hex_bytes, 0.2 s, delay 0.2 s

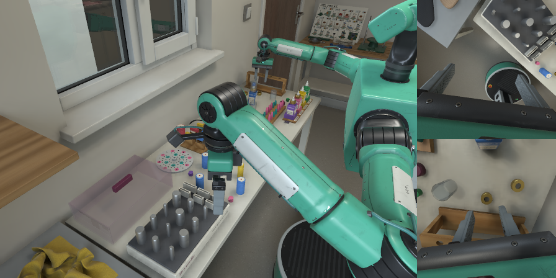R 296 686 1609, -1 100 -1, -97 -1 24, 44. L 21 468 490, -2 100 -1, 3 1 100, 110. Base. Camera 783, 0 56 83, 100 0 0

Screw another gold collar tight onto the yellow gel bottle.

7FB80996180080080099D800800800800800800000800800800
